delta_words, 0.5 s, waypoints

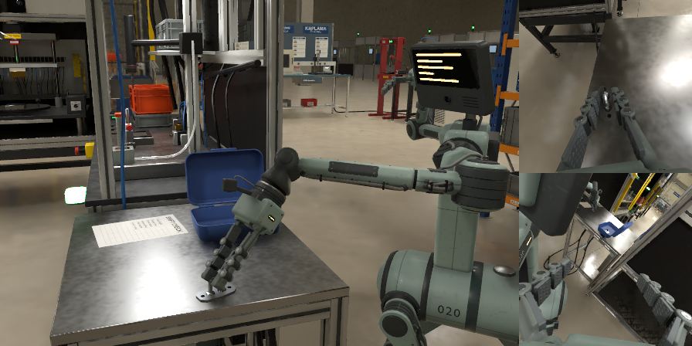R 452 132 1484, -69 46 -55, -70 -27 66, 116. L -76 382 753, -54 74 -40, -59 0 81, 24. Camera 420, 0 25 97, 100 0 0

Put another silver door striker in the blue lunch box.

L right 0 close 24
